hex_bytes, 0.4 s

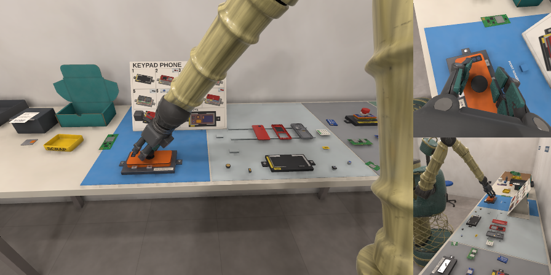R -206 406 541, -53 79 31, 51 0 86, 50. Base. Camera 470, 0 56 83, 100 0 0

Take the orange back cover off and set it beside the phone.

800800800800800800BDE800800800
